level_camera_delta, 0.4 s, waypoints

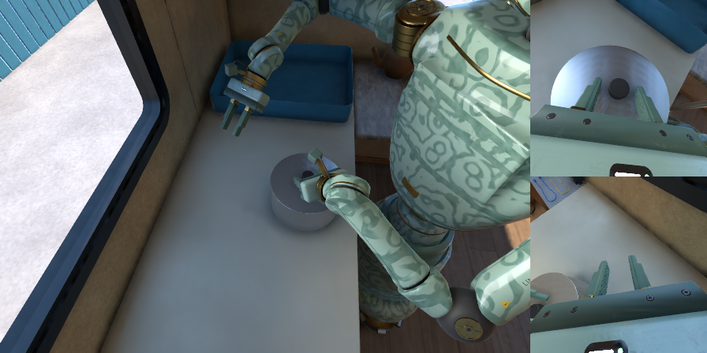R -111 549 574, -48 65 -59, -78 0 63, 34. L 95 627 462, -26 65 72, 94 -1 34, 56. Base. Camera 756, -3 80 60, 100 3 0

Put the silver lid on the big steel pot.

R500500500 L503484492500500500500 B500500500
